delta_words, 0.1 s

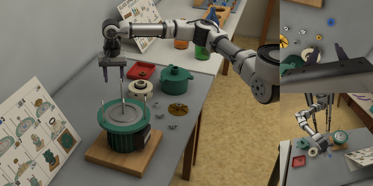R -116 703 1117, 0 100 0, -100 0 -2, 54. Base. Camera 845, -1 57 82, 100 1 0

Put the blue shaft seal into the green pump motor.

R left 22 down 5 near 48 cw 2
